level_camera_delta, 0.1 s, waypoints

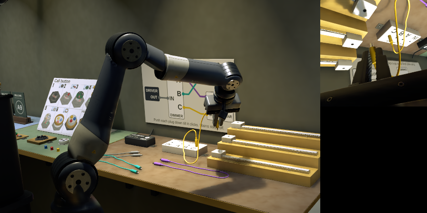R 179 336 1319, -9 79 60, -99 -1 -14, 10. Base. Camera 497, -1 20 98, 100 7 0

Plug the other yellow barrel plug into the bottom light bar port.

R500543499510503501490 B500500500
